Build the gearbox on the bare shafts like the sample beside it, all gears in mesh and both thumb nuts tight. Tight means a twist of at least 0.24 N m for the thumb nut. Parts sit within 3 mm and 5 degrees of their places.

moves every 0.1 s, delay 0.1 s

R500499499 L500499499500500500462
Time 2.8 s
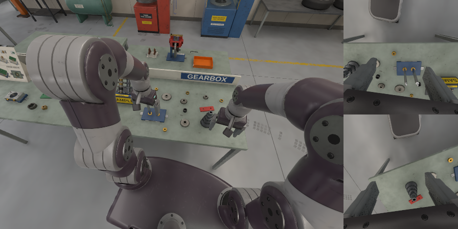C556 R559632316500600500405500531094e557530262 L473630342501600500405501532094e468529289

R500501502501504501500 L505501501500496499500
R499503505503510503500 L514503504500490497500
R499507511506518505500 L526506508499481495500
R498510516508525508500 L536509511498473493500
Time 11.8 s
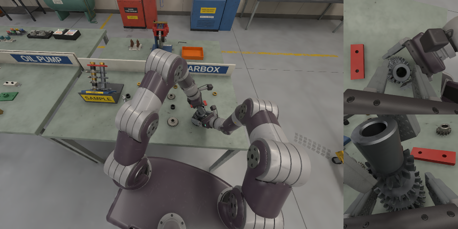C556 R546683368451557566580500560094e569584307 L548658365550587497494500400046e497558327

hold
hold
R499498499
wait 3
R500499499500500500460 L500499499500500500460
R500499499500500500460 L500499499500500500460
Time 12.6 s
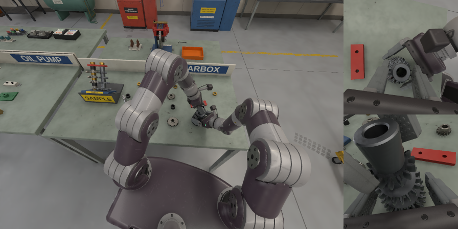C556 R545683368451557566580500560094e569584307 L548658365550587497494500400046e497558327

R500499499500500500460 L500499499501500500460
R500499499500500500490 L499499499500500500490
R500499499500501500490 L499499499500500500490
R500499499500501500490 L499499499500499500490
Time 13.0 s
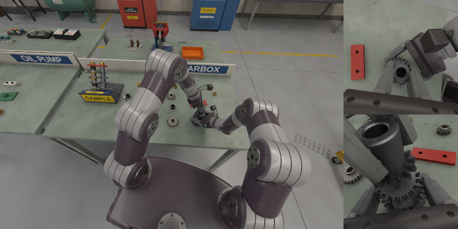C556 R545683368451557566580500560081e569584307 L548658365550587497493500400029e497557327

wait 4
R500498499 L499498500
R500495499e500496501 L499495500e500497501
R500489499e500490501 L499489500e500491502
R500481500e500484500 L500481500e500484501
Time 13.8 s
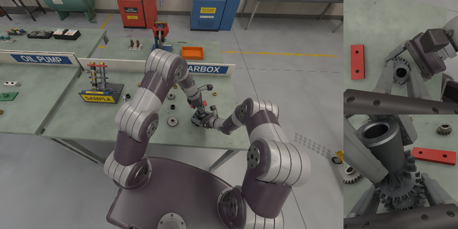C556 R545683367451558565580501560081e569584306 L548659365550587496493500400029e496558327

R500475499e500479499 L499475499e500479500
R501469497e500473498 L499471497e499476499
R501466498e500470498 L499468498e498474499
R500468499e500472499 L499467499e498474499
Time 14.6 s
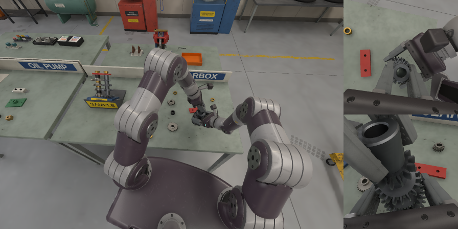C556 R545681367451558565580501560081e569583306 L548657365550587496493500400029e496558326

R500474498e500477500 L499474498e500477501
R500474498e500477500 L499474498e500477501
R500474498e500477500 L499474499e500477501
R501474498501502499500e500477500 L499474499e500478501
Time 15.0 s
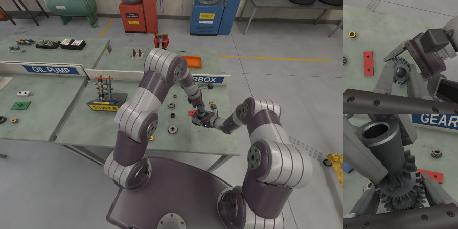C556 R545681367451558565580501560081e569583306 L548657365550587497493500400029e496557326

R500474498e500477500 L499474499e499478501
R500474498e500477499 L498474499e499477500
R500474498501501500500e500478499 L498474499500498500500e500478501
R500474498e501478500 L499474499e500478501
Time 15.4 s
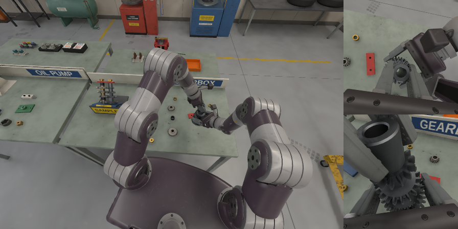C556 R545681367451558566580500559081e568583306 L548657365550586496493500400029e496557326

R500474498e501477500 L499474498e500478500
R500476499e500478500 L499475499e500479500
R500477498e500480500 L499477499e500480501
R500478498e500480500 L499478499e501480502
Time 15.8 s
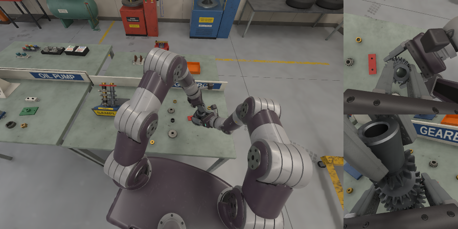C556 R545681367451557566580501560081e569583306 L548657365550587496493500400029e496557325

R500480498e500482501 L499480499e501481503
R500484498e500486501 L499484498e501485502
R500489498 L499489498e501493502
R500494498
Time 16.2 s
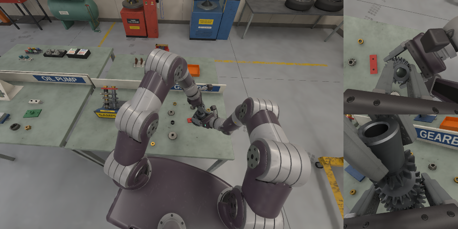C556 R545683367451557566580501560081e569584306 L548659365550587496493500400029e496558326

hold
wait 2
B500500502
B500501511
B499503524
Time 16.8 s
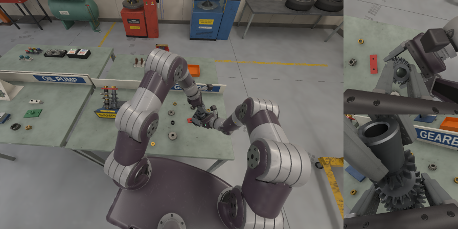C556 R545682367451557566580501560081e569583306 L548658365550587496493500400029e496557326

B498506537
B498508549
L495496499 B497509559
B497509568
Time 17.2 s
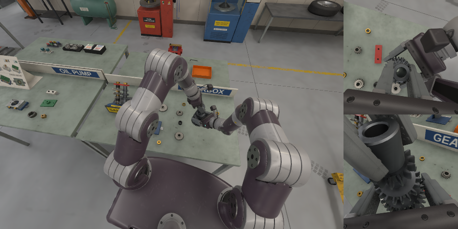C556 R545682367451557566580501560081e570583305 L548658365550587496493500400029e498557326

B496510574
B496511578
B496511580
B496511579
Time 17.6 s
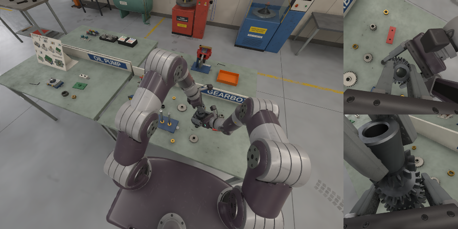C557 R545683367451557566580501560081e571583304 L548658365550587496493500400029e499557326

B496511575
B497510568
B497508561
B498507551
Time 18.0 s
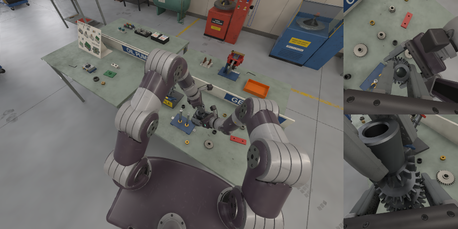C557 R545682367451557566580500560081e571583304 L548658365550586496493500400029e499557326

B498506539
B499504526
B499502512
hold
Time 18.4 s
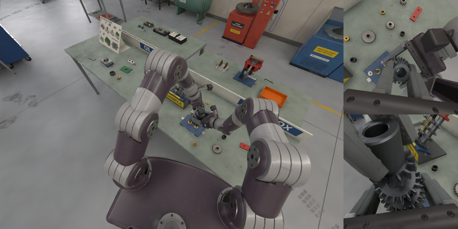C556 R545682367451557566580500560081e570583306 L548658365550586496493500400029e497557326

hold
hold
hold
hold
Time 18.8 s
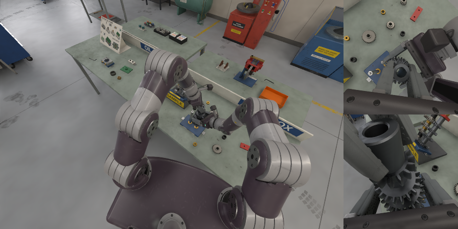C556 R545682367451557566580501560081e568583306 L548658365550587496493500400029e496557326

R500497501 L499497502
R502498505 L501498506500499500500
R505499511 L504500511
R507500514 L506500514
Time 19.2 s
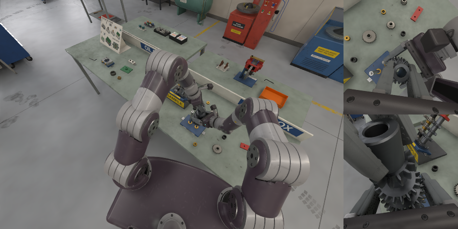C556 R546683369451557566580501559081e569584307 L549659367550587496493499400029e497558327

R507500516 L506501516
R507500516 L506500516
R507499516501501499500 L505500515
R507499515 L505500514
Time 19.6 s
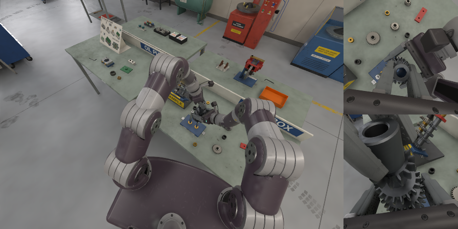C557 R548685376451557565580501560081e570587309 L551660374550587496493499400029e498563330

R506502513 L505503513
R505505511 L504506511
R503508506 L502509506
R502509502 L500510501
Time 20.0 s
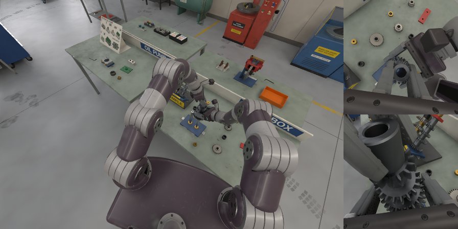C557 R551688382451558565580501560081e571592311 L554663380550587496493499400029e499569334

R500506498 L499507498
R500502498 L498503497
L498500497
R500497498
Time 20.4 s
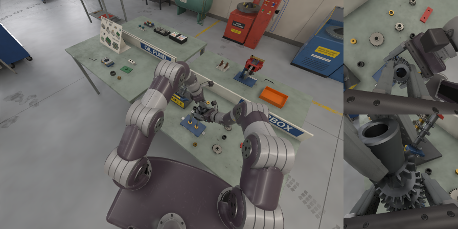C557 R551692382451557565580501560081e572596312 L554667380550586496493500400029e500572335

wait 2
R500497499 L499498498
R501499498 L499500498
R501501498 L500502498
R501502498 L499503498
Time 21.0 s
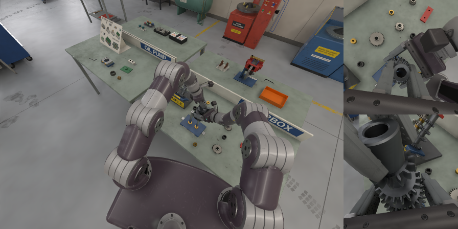C557 R551692382451558565580501560081e572597312 L554668380550586496493500400029e500573336

R500501498 L499502498
R500501498 L499502498
R500500499 L498501498
hold
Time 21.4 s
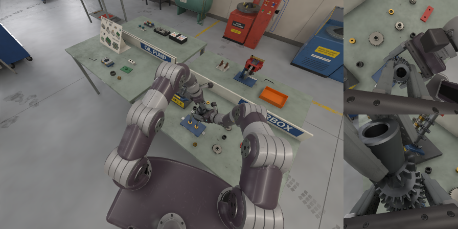C557 R551695382451558565580501560081e572599312 L554670380550586496493500400029e500574336

hold
hold
R500498498 L499499498
R500502498e501506501 L499503498e501508501
R500509498e501513501 L499510498e500514501
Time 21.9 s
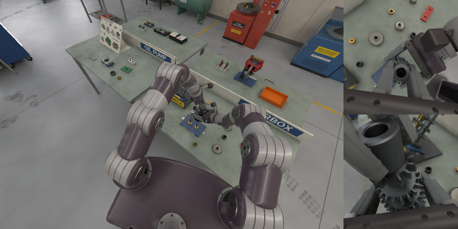C557 R551695382451558566580500560081e572600313 L554671380550586496493500400029e501575336

R500515498e501519500 L498516498e500520501
R500520499e501524500 L498521498e500524502
R500522498e501526501 L498523498e501526502
R500520498e501524501 L499521498e501524501
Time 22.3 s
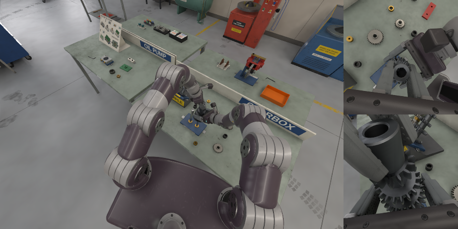C557 R551696382451558565580500560081e572600313 L554672380550586496493500400029e501576337

R500517498e501521500 L498518498e500522501
R500516498e501521500 L498517498e500522501
R500517498e501521500 L498518498e500522501
R500516498e501520500 L498517498e500521501
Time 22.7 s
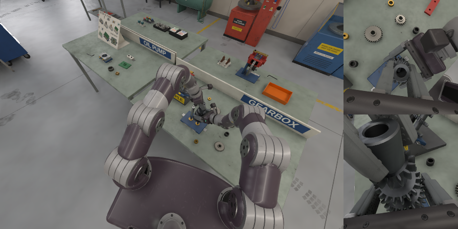C557 R551697382451558566580500560081e572601313 L554673380550586496493500400029e501576337

R500518498e501521500 L498519498e501522501
R500516499e501520500 L498517498e500521500
R500518499e501522500 L498519498e500523501
R500518498e501522500 L498518499e500523501
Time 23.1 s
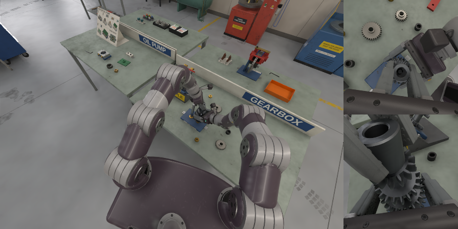C557 R551697382451557566580500560081e572601313 L554673380550586497493500400029e501576337

R500517498e501521500 L498518499e500522501
R500516498e501519500 L498516499e500521501
R500514499e501518500 L498515499e500520500
R500511499e501515500 L498511499e499517500
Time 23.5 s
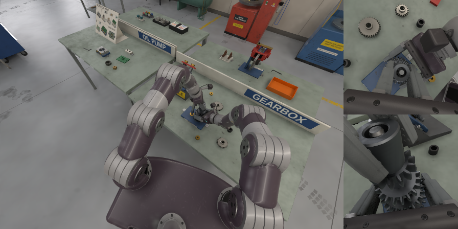C556 R551697383451557566580500560081e572601313 L554672380550586496493500400029e501576337

Re500510500 L498504499
hold
hold
R500498498
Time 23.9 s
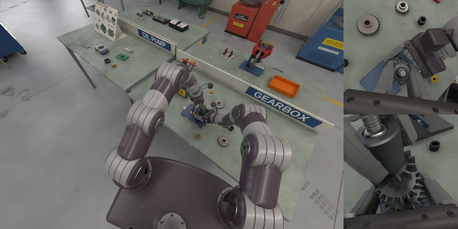C556 R551695383451558566580500560081e572600313 L554671380550586496493500400029e501575337

hold
L498497499500499500500
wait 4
R499500499500500500513 L499499499500500500515
hold
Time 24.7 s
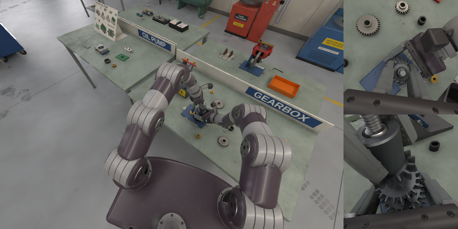C556 R551695383451557566580500560081e572600313 L554671380550586496493500400029e501575337

hold
hold
R503496495 L497495499
R509489487 L491486499500499500500
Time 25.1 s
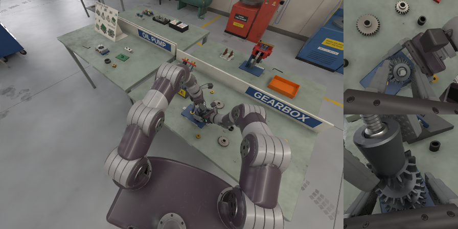C556 R552696383451557566580500560094e572600314 L554671381550586496492500400044e501575337

R516481478501498497500 L485472499
R521476471503495492500 L480457500
R524476472505490485500 L483455500500500500512
R523480476507485478500 L491465500
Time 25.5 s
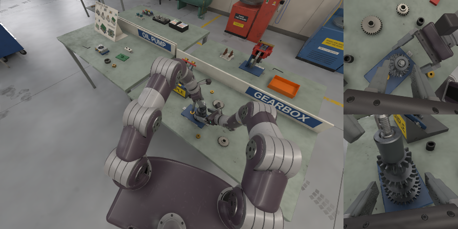C556 R557689375452558566579495562094e576592309 L549661381550586497493500400044e496567335

R523485481508482473500 L497479500
R524487484508480472500
R525488485508479473500 L500498499
R525487485507479473500
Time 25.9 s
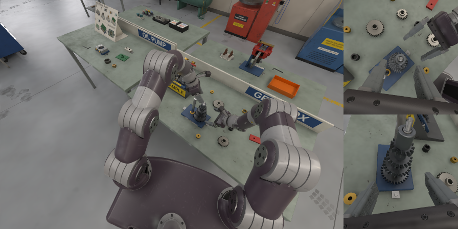C556 R567682367459567562555464575094e580580303 L547651381550586497493500400056e494561333

R525487484506479473500
R525487485505478474500
R526487485505477474500
R527488486504476474500
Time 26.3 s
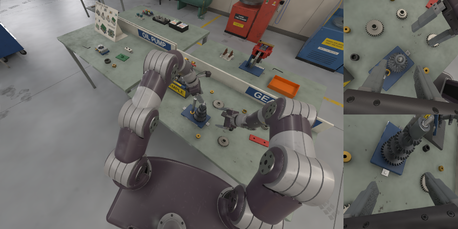C556 R578677362468575557512443581094e582573297 L547651381550586497493500400056e494561333

R527488486503476475500
R527488486502476475500
R527488485502475475500
R527488485501474476500
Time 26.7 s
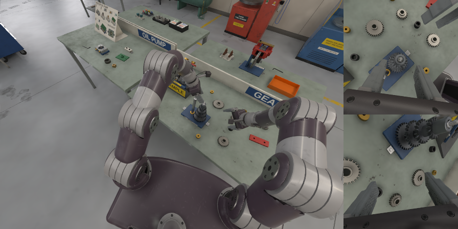C556 R589672356477582552464443574094e583566292 L547651381550586497493500400056e494561333

R527488485500474477500
R528488486499474477500
R528489486498473477500
R528488487498473478500
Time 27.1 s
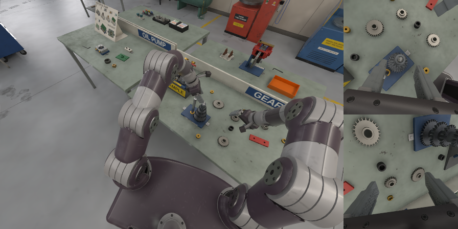C556 R601667350487588546424461552094e584561287 L547651381550586497493500400056e494561333

R528488486497473478500
R527488486496472479500
R528488486495472479500
R528488486495472480500
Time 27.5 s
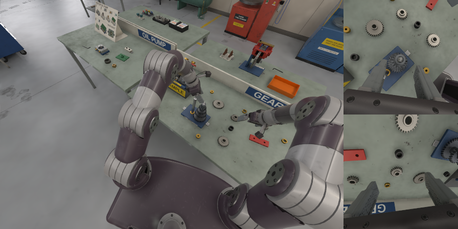C556 R612663345497592540402489518094e586557284 L547651381550586497493500400056e494561333

R528488486494472480500
R528488486493472481500
R528488485492472481500
R528487485491472482500
